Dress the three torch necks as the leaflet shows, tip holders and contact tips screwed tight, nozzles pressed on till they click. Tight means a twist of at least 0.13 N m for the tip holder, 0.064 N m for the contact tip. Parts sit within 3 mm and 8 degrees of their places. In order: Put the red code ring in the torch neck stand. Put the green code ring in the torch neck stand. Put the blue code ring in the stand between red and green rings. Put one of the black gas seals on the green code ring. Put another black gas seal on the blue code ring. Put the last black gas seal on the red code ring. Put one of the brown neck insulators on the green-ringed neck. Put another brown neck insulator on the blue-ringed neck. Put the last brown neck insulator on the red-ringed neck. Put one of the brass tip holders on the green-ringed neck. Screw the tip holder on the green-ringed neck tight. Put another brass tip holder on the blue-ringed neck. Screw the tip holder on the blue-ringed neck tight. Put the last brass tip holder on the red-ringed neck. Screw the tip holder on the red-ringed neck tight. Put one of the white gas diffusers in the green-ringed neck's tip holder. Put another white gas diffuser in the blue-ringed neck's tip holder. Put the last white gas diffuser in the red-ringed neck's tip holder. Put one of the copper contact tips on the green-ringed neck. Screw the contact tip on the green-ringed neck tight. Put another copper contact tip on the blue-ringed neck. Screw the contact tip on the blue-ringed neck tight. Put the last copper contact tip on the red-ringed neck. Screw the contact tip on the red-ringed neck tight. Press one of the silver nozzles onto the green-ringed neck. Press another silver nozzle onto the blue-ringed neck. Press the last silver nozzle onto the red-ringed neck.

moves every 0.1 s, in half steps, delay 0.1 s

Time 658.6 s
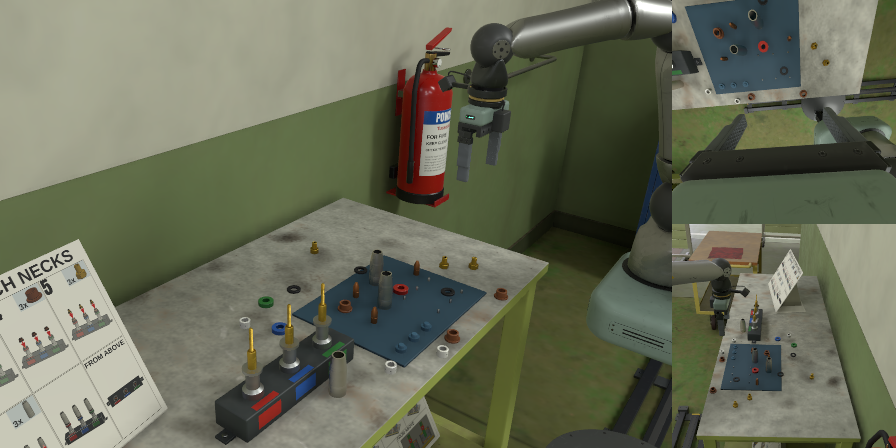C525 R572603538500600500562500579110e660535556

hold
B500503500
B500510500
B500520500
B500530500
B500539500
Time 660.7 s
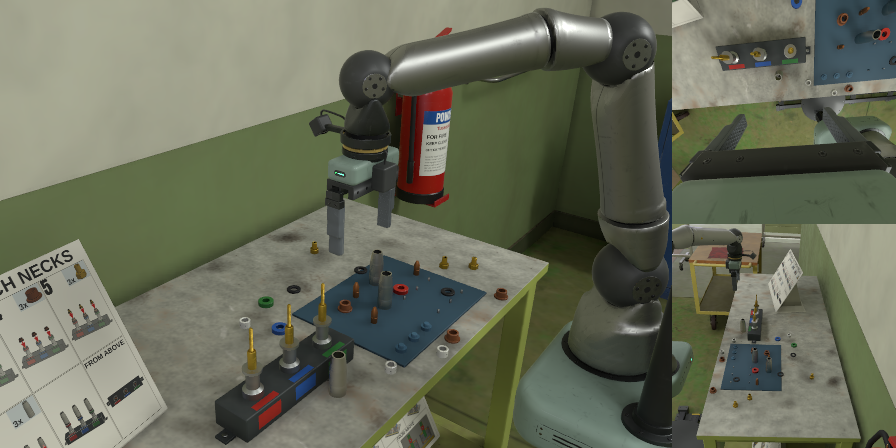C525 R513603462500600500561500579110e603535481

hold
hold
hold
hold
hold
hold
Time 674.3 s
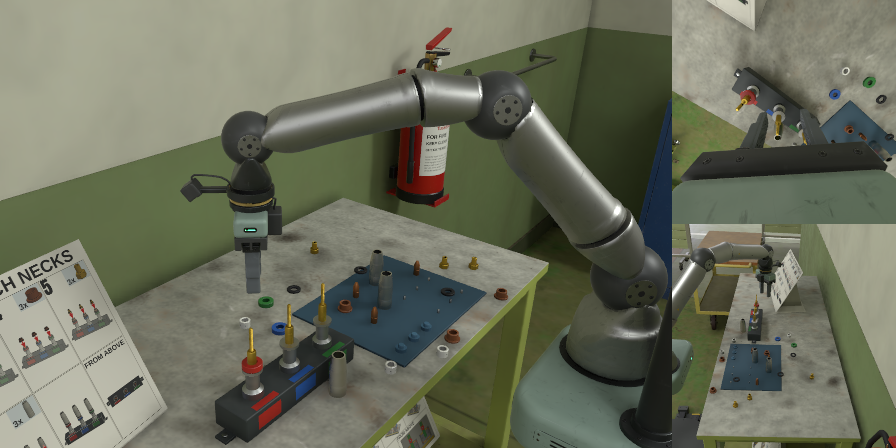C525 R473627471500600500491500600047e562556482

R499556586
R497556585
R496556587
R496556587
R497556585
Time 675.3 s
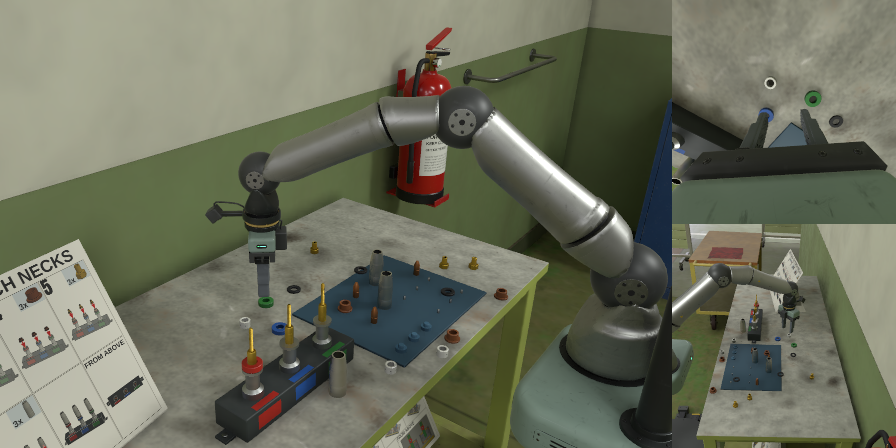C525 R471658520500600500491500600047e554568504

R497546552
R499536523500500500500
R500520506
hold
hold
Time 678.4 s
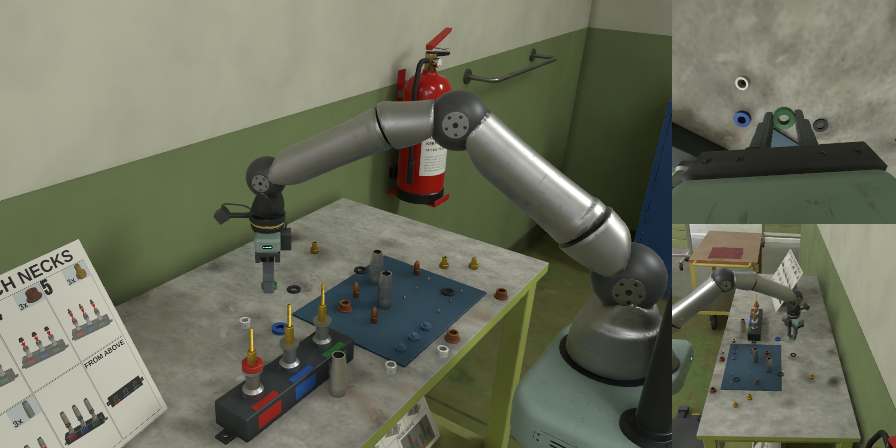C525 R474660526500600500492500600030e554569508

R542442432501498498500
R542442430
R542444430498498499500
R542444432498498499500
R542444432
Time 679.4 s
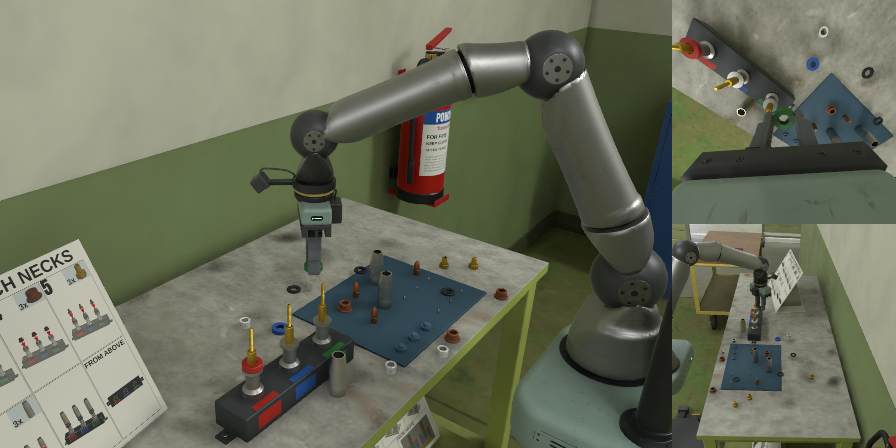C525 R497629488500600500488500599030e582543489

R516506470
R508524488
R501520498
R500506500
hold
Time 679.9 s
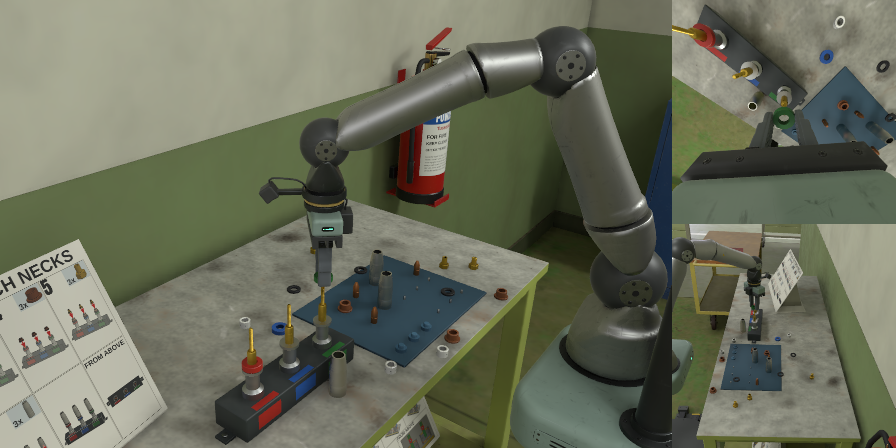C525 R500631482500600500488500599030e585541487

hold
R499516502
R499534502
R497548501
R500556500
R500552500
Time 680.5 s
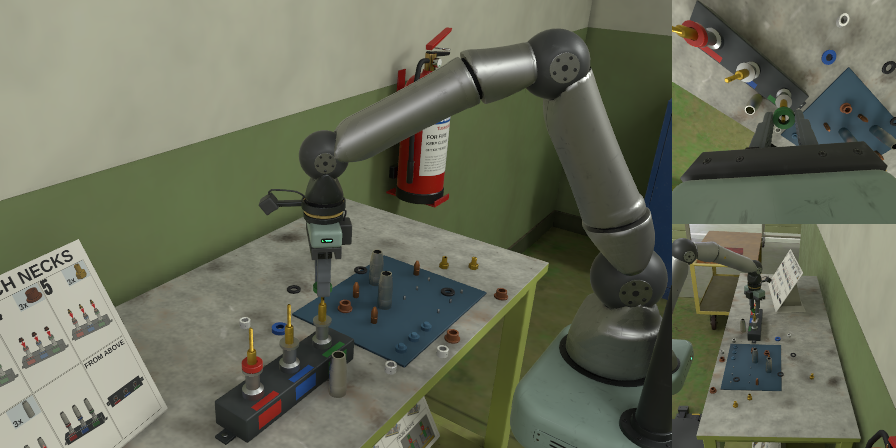C525 R500638482500600500488500599030e582542488

R500544500
R500538500
R500534500
R500520500
hold
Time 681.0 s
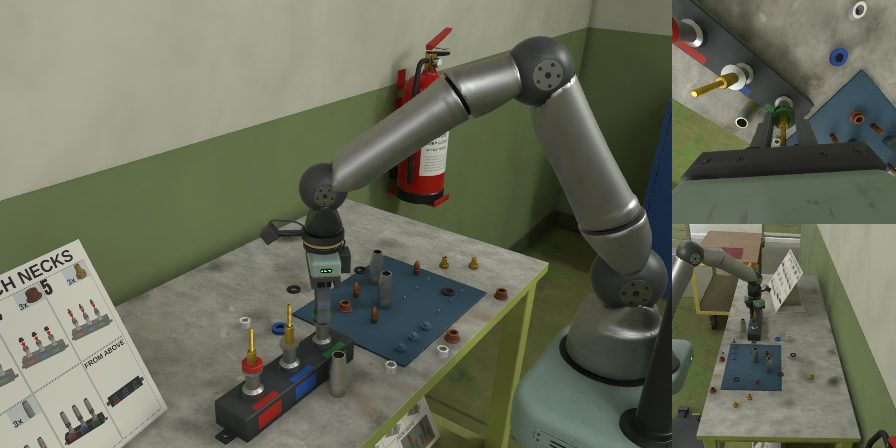C525 R500650482500600500488500599030e577545488

hold
R500500500500500500517
hold
hold
hold
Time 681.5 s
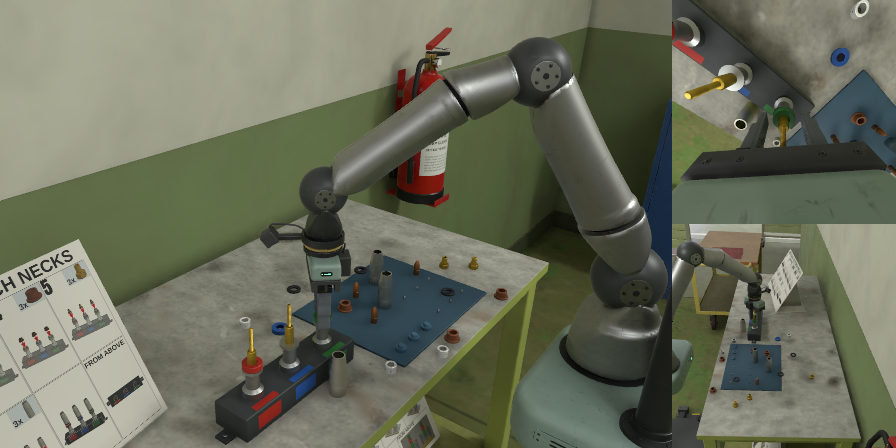C525 R500651482500600500488500599046e577545488

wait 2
R500484500
R500466500
R500438500
R497418503
R489414513
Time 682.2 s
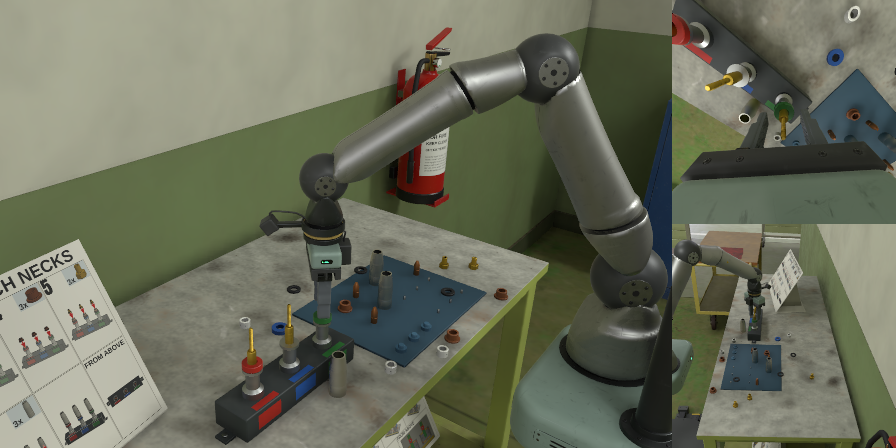C525 R500643482500600500488500599046e580543488

R479428527
R463462547500502500500
R452500562
R448534569501504498500
R449552563
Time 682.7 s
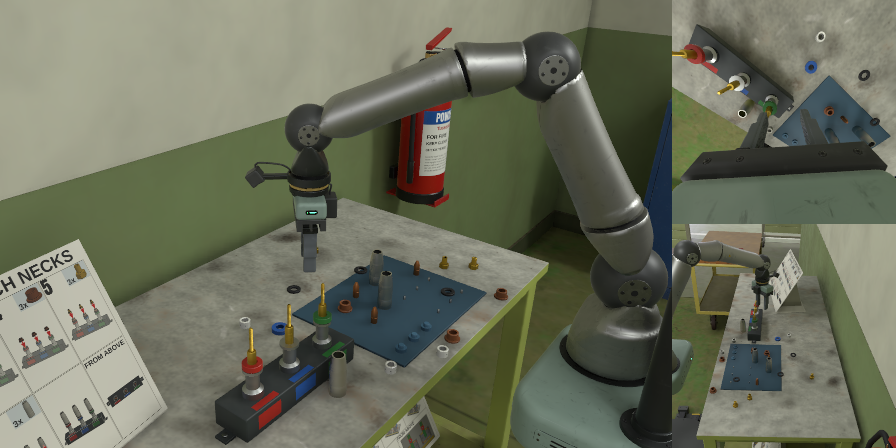C525 R492629492500600500489500599046e579544491

R456568555
R463578547501502503500
R474586534
R482592522
R492594510
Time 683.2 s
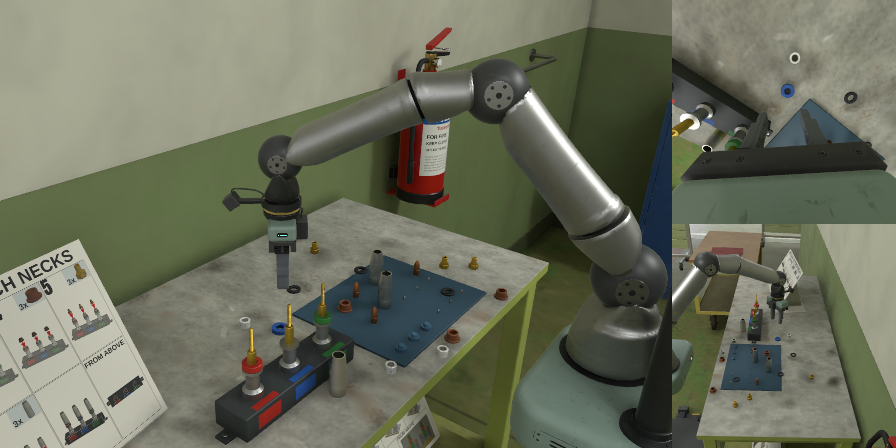C525 R481648506500600500491500600046e565556498

R497590503
R500568500
R500544500500502500500
R500520500
hold
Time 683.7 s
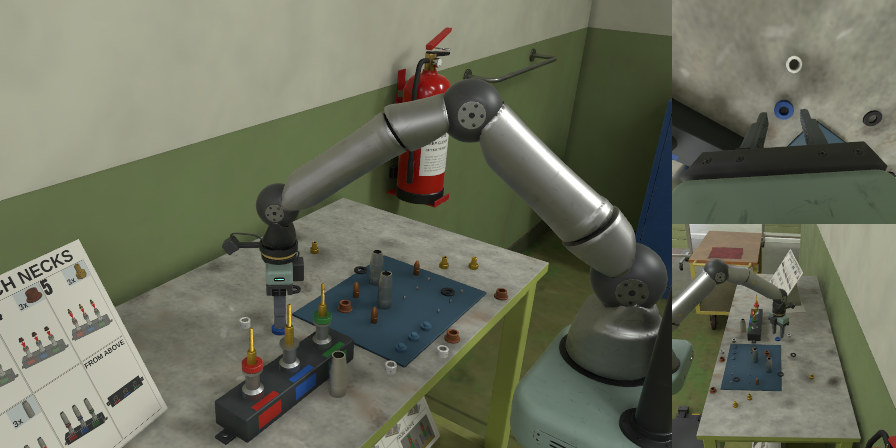C525 R480668508500600500492500600046e557563500

hold
hold
R500508500
R500518500
R500522500
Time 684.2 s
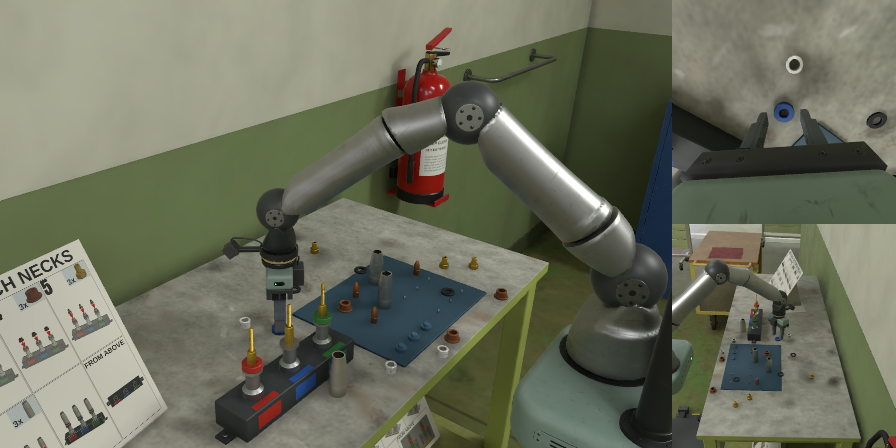C525 R480671508500600500492500600046e556564500

R500520500
R500512500
hold
R500500500
R500500500500500500460
R500500500500500500460
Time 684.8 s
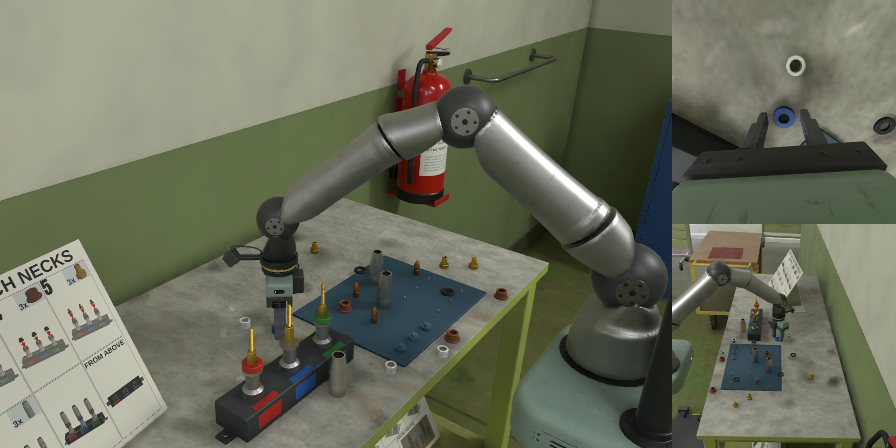C525 R480674508500600500492500600046e555566500

R500500500500500500465
hold
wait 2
R500484500
R499462497
R501434490
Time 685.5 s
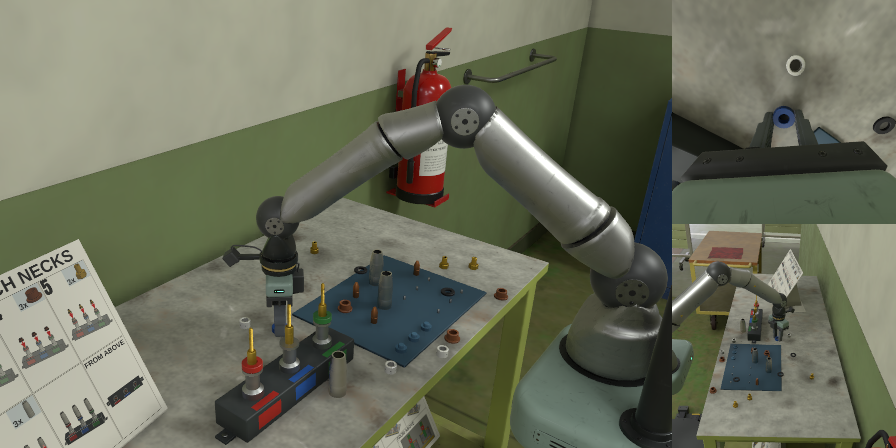C525 R480673508500600500492500600030e556565500

R504416480
R506408468500498500500
R509412454
R511420441
R513428430
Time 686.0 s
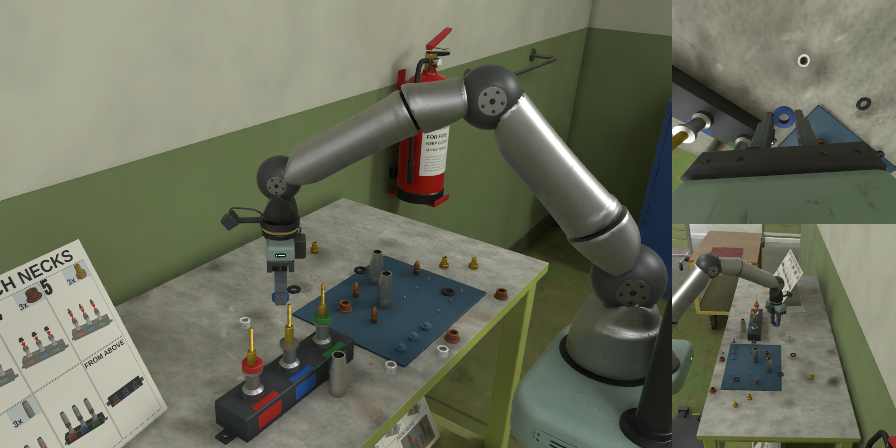C525 R481651501500600500491500600030e564556496

R513436422500498500500
R515442418
R515444417498498499500
R515448418
R514462427501498498500
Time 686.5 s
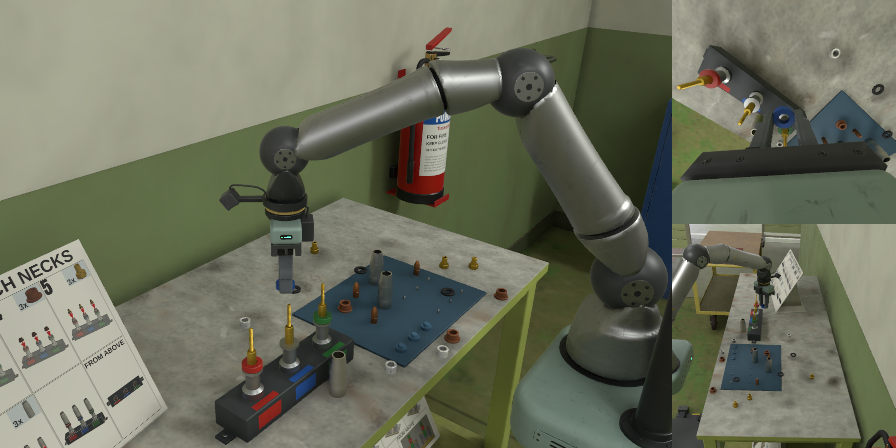C525 R485633479500600500490500599030e572548487

R510480438
R506508462500498500500
R503524484
R501520496
hold
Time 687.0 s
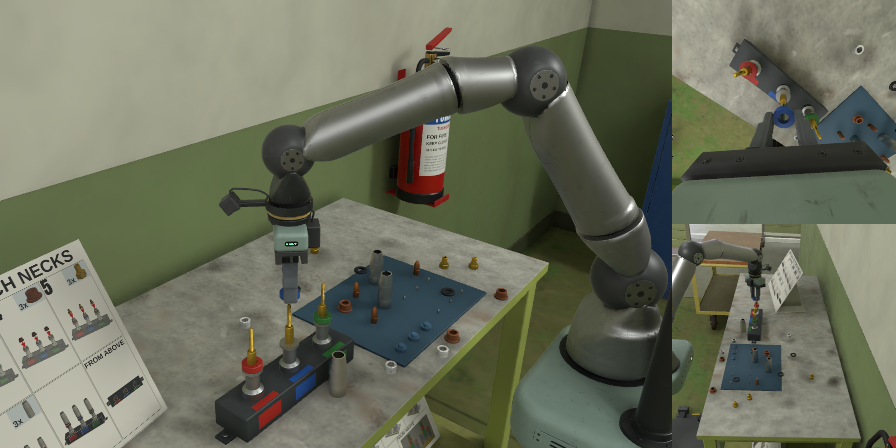C525 R488630466500600500488500599030e573547482

R500500500
hold
R500502500
R498516499
R498532499
R498548499
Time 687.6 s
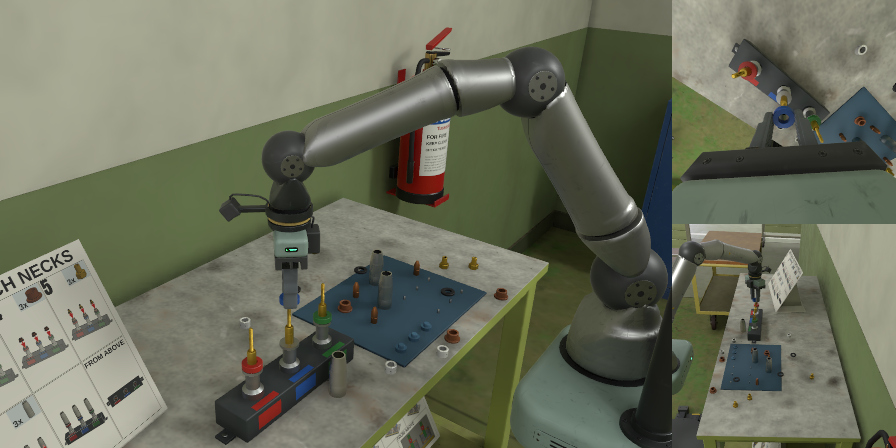C525 R487632465500600500488500599030e572548482

R500556500
R499554502
R500544500
R500538500
R500534500
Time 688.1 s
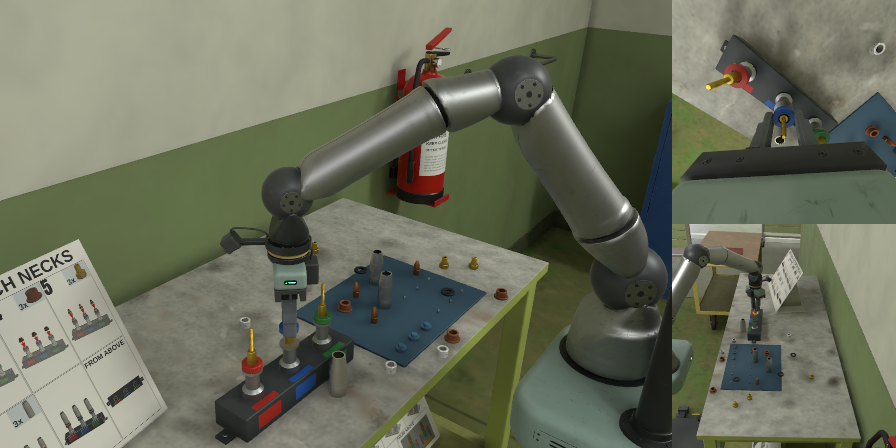C525 R487646466500600500488500599030e568551482

R500518500
R500504500
hold
hold
R500502500500500500516
hold
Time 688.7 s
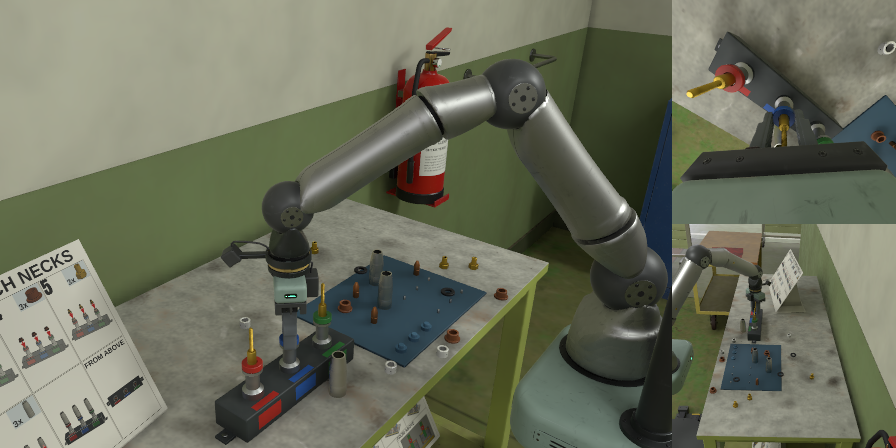C525 R487650465500600500488500599030e567552482

hold
hold
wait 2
R500480500
R500456500
R501426503
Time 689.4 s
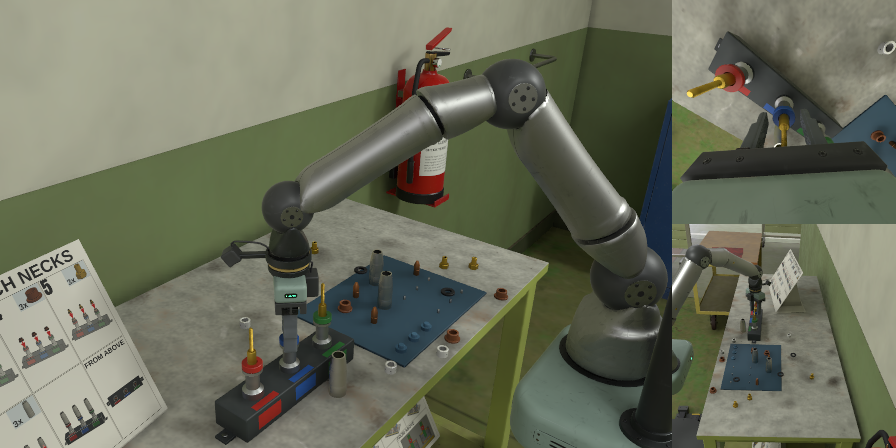C525 R487649465500600500488500599046e567552482

R501406504
R506398519
R513406536500502500500
R521438564500504500500
R528474587
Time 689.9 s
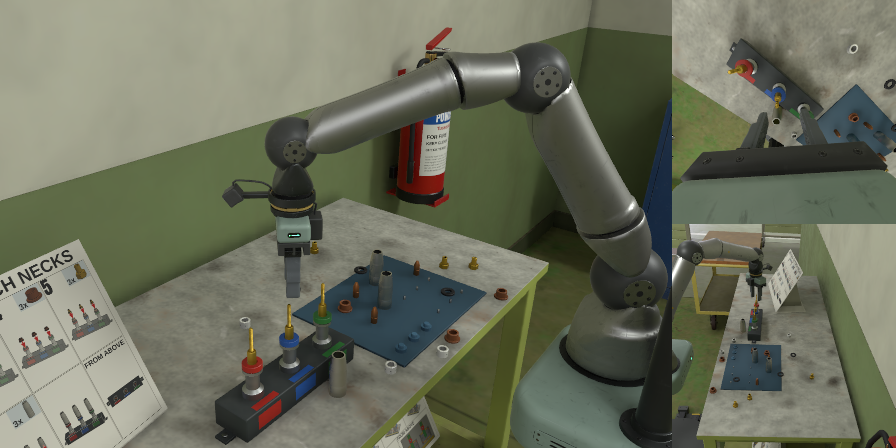C525 R489625470499600500489500599046e576545483

R531508597499504497500
R533532597
R532546595500504500500
R530548592502504501500
R530548592502504501500
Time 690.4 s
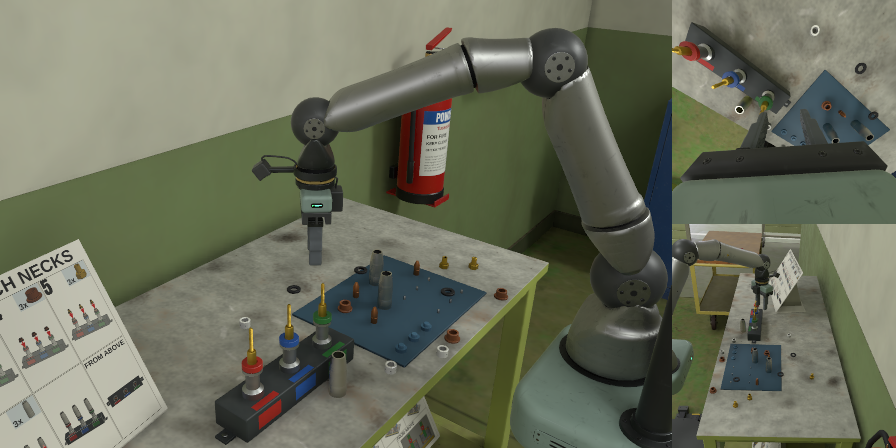C525 R497628495500600499492501600046e583542491

R530548592500504500500
R530548592500504500500
R530548594
R530548592500504500500
R530548592
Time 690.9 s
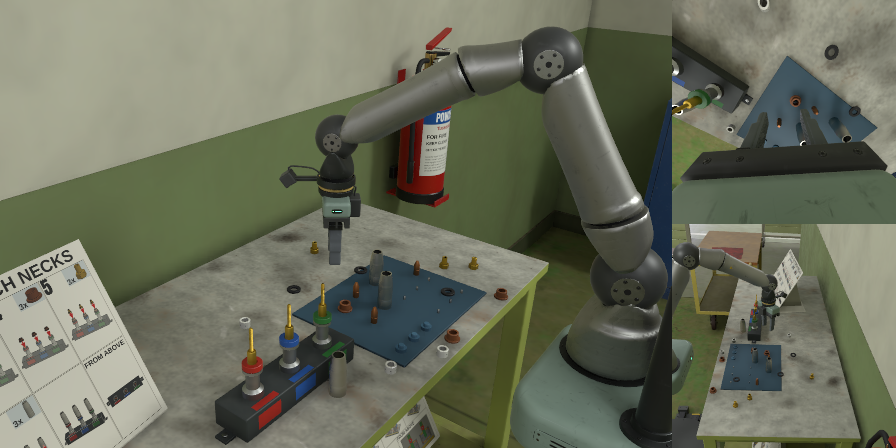C525 R506641521500600500496500600046e584543499

R532548593500504500500
R532548593
R530548592502504501500
R530548592
R530548592500504500500
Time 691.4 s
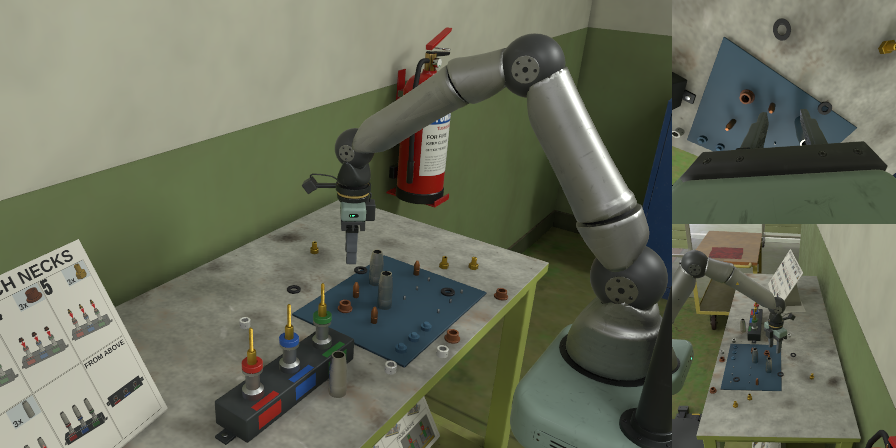C525 R514655547500600500499500600046e582547511

R528548585500504500500
R519544557e484524528
R509536528e485518514
R502522507e491510508
hold
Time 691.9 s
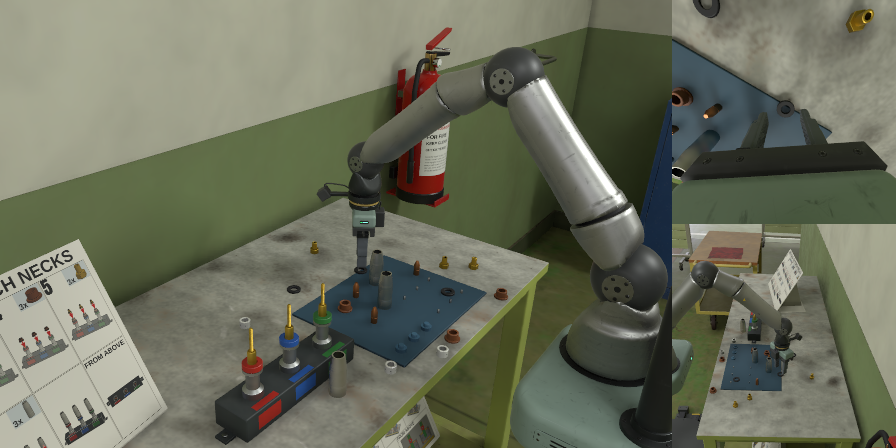C525 R520667565500600499501501600046e578554521

R500500500
hold
hold
R500508500
R498518499
R498522499
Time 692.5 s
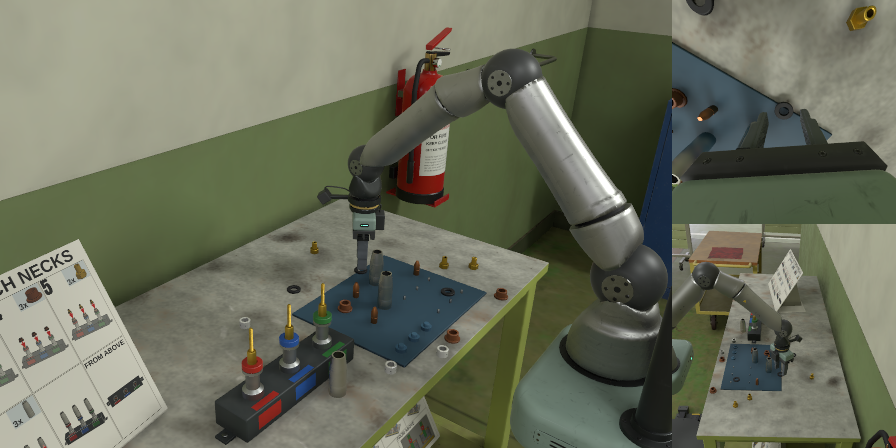C525 R521668566500600500502500600046e578555522

R498520499
R500512500
R500506500
hold
hold
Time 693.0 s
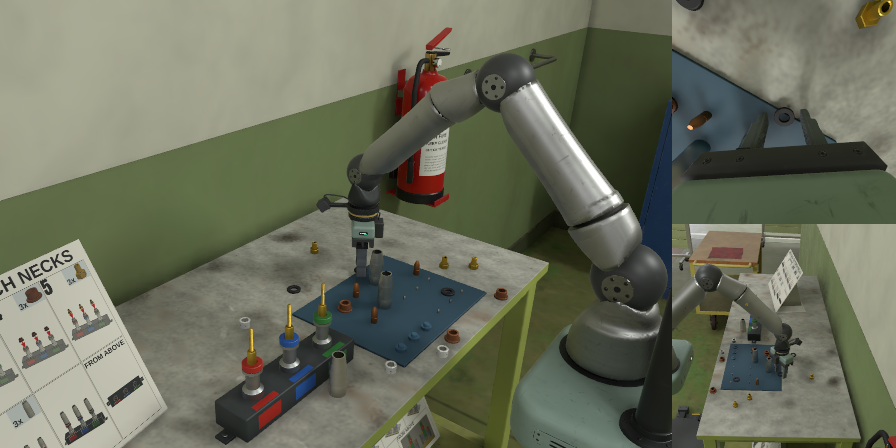C525 R520673566500600500501500600046e576557523

R500498500500500500460
R500498500500500500460
R500500500500500500460
hold
hold
hold
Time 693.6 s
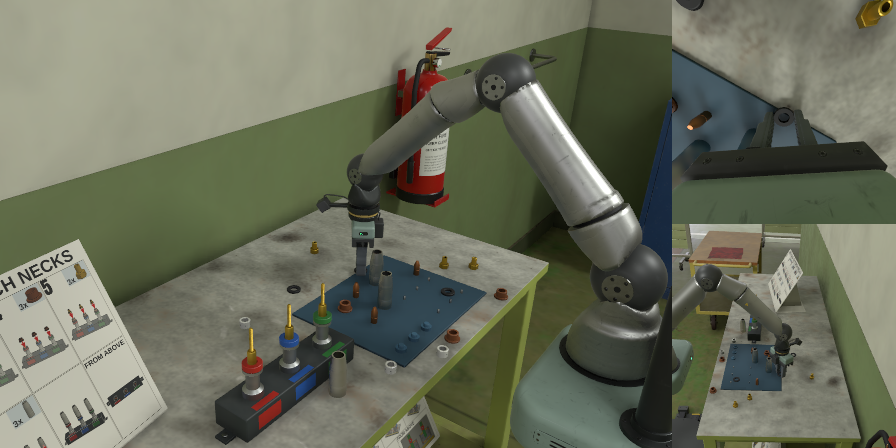C525 R520673566500600500501500600029e576557523

R498484493
R496466482
R489454452
R481452424
R478450408
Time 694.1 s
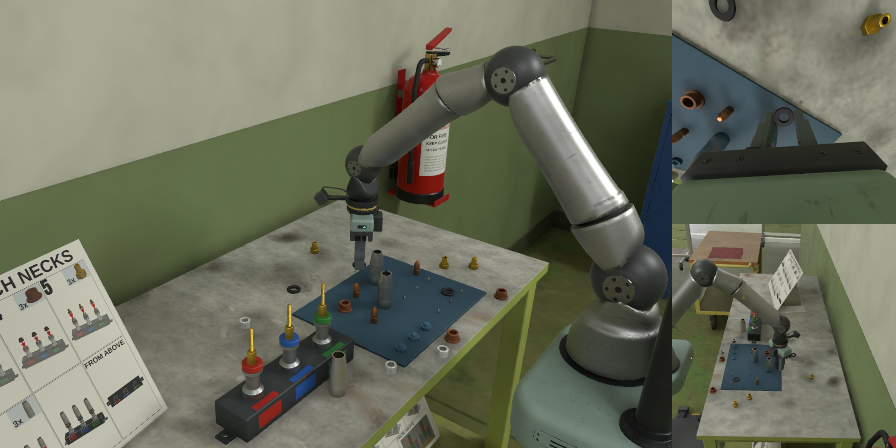C525 R518665558500600500502500600029e578553519

R476450408
R478450406
R477450406
R477450406
R478450408
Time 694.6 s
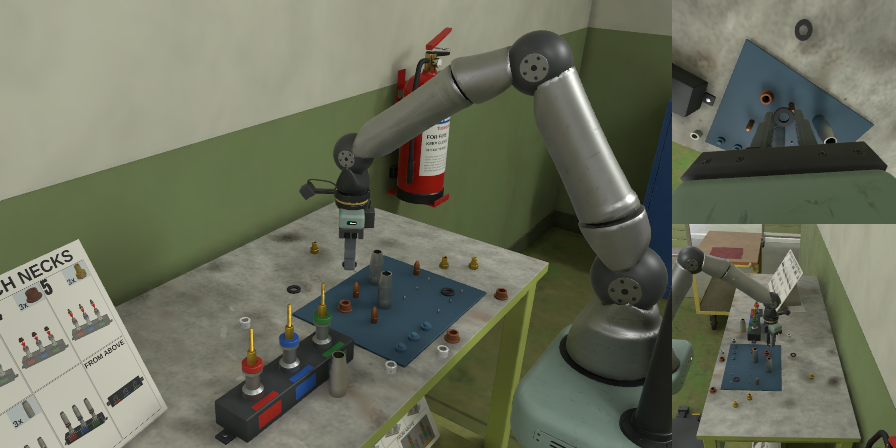C525 R512651532500600500501500600029e583545504

R478450408
R476450408
R476450408
R478450406500498500500
R478450406
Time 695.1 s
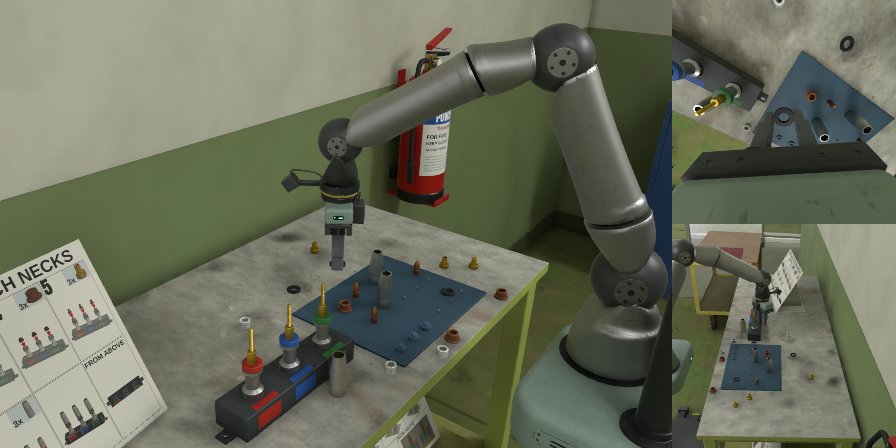C525 R506637506500600500501500600029e587541493

R478452408
R479464417
R482480429
R487506456
R494526479
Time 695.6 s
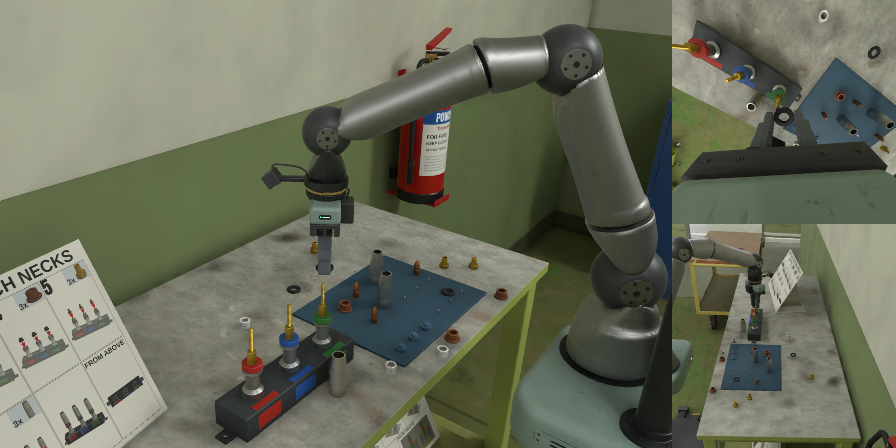C525 R500627484500600500501500600029e587540486

R498520493
R501506498
hold
hold
R499514502
R501528503
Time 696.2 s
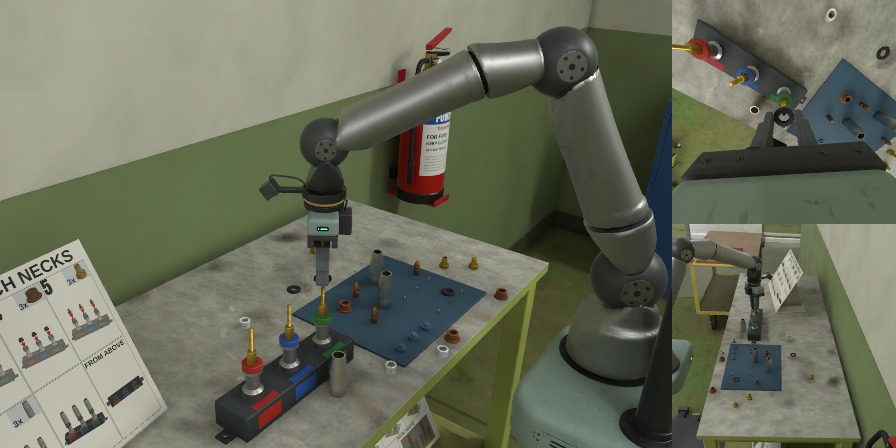C525 R500631482500600500501500600029e585541486

R502544501
R500554500
R498548499
R500538500
R502532501
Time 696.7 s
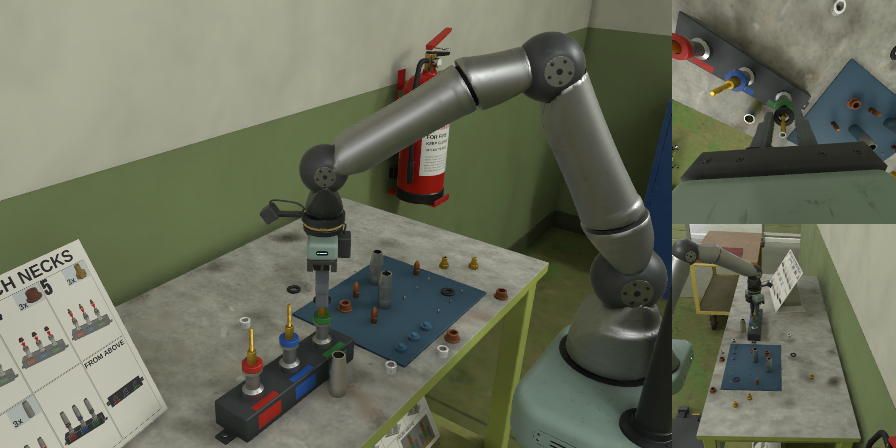C525 R500642483500600500501500600029e581543486

R500528500
R500516500
hold
hold
R500500500500500500515
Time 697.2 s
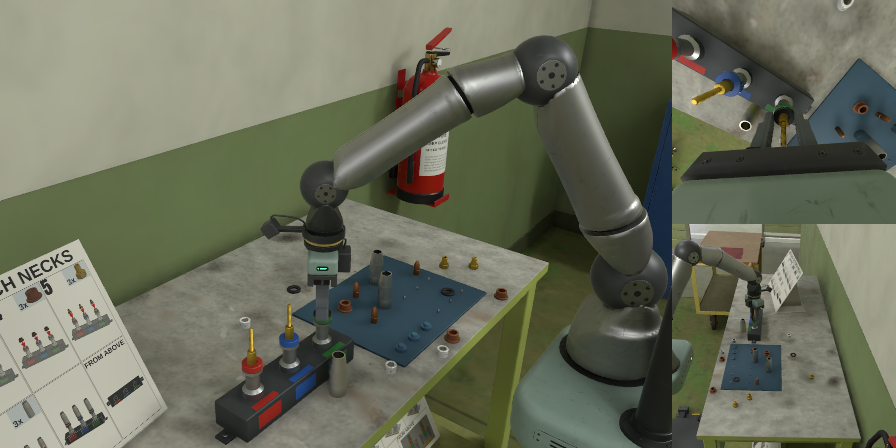C525 R500648482500600500501500600029e578544487

hold
hold
hold
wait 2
R500482500
R501458503
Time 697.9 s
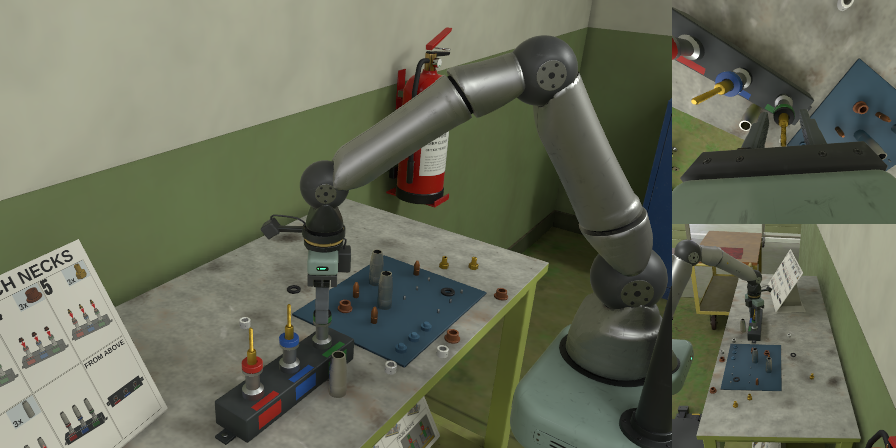C525 R500648482500600500501500600044e578544487

R508430507500498500500
R518412516500496500500
R539424536500492500500
R558452555501488498500
R569488565501484498500
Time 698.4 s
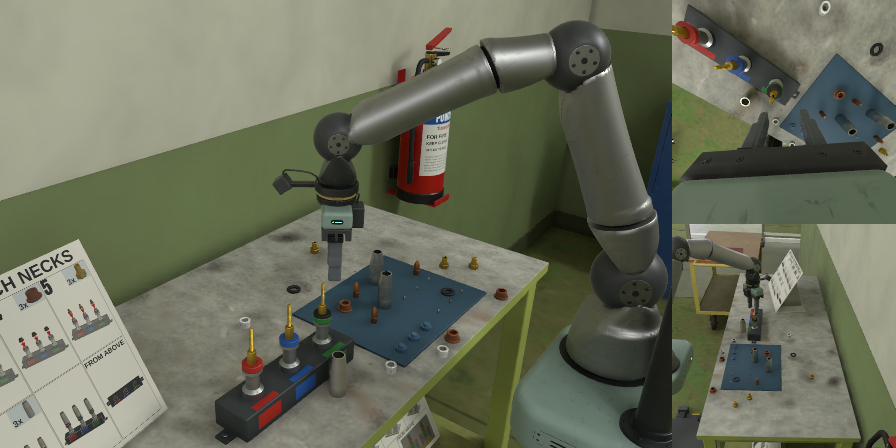C525 R506629488500600500496500600044e589539487

R572520568500482500500
R572540568500484500500
R571548566501486498500
R568548567501484498500
R566548568500484500500
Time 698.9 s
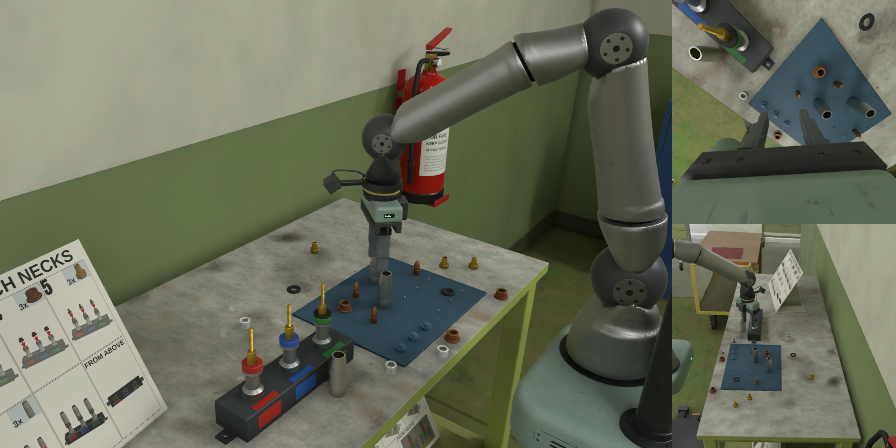C525 R526637507500600500480500598044e603534489

R563548570500486500500
R564550568500484500500
R571550566500484500500
R576548563500484500500
R576548563501484498500
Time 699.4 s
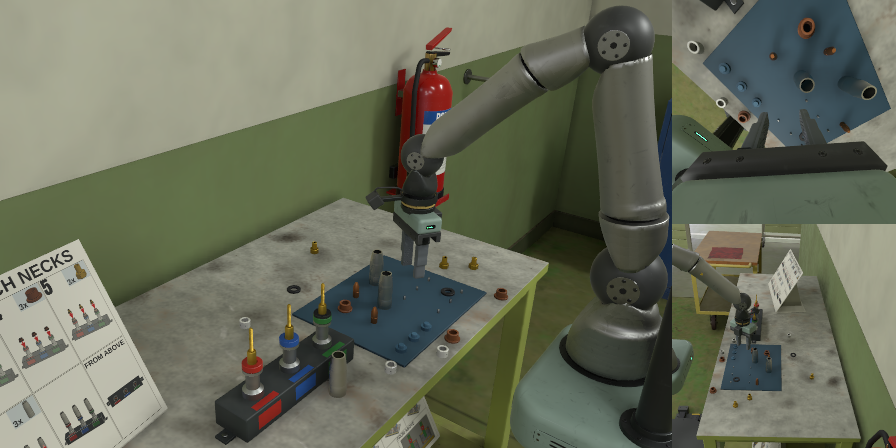C525 R545650526500600500465500594044e606534493

R576550563501486498500
R572548562502486501500
R565546558502486501500
R543544542500490500500
R520538521
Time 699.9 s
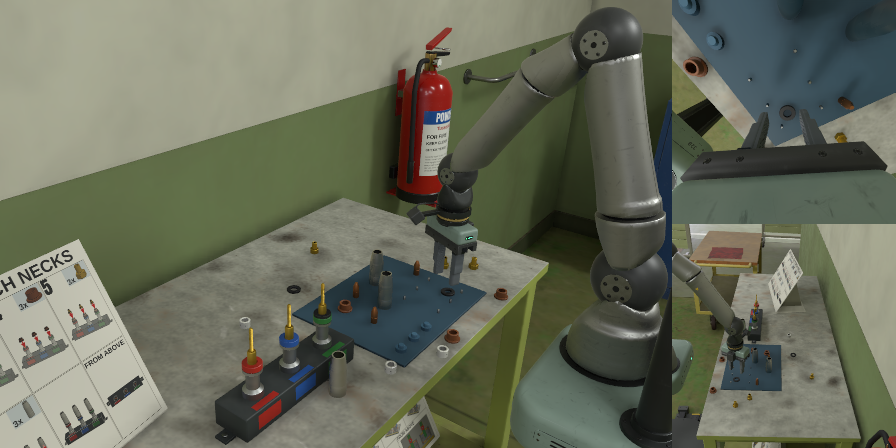C525 R565664542500600500453500588044e606535501

R506520506503498499500
R502506501
R500500500500500500500
hold
hold
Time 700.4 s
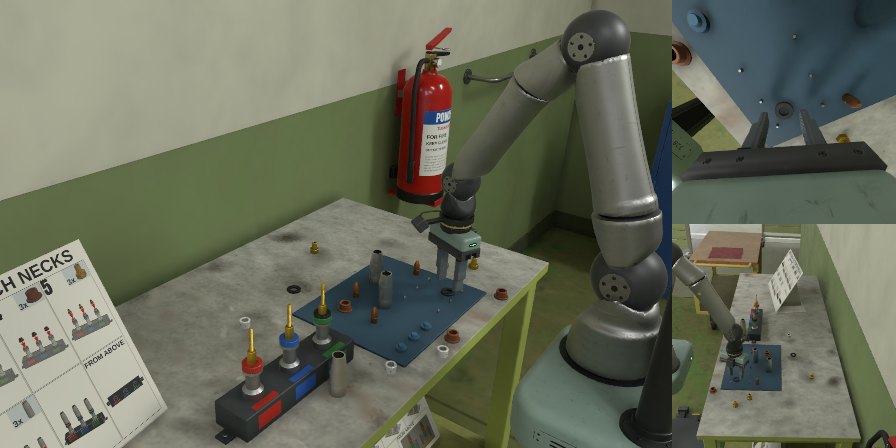C525 R566668544500600500451500587044e603537504

R498508499
R498518499
R500522500
R500520500
R500512500
